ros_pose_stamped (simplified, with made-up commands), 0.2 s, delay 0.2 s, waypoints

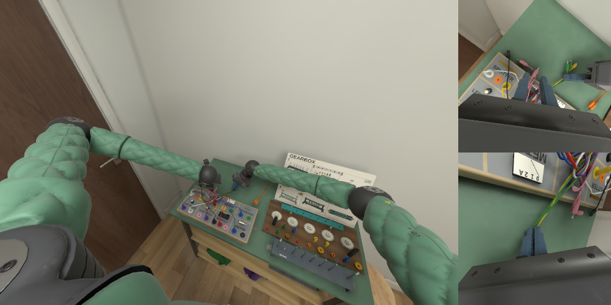R 728 229 30, -21 45 -87, -29 82 50, 3. L 645 333 144, 48 19 -85, 37 -93 0, 23. Camera 146 37 826, 72 28 -63, 36 -93 0
right_pose: {position: {x: 0.7283, y: 0.2285, z: 0.0304}, orientation: {x: 0.170, y: -0.951, z: -0.250, w: 0.067}}
right_gripper: {position: 0.0030}
left_pose: {position: {x: 0.6450, y: 0.3328, z: 0.1436}, orientation: {x: -0.945, y: -0.184, z: -0.265, w: 0.050}}
left_gripper: {position: 0.0227}

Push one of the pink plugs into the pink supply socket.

right_pose: {position: {x: 0.7286, y: 0.2285, z: 0.0299}, orientation: {x: 0.170, y: -0.951, z: -0.250, w: 0.066}}
right_gripper: {position: 0.0000}
left_pose: {position: {x: 0.6544, y: 0.3364, z: 0.0886}, orientation: {x: -0.936, y: -0.007, z: -0.352, w: 0.004}}
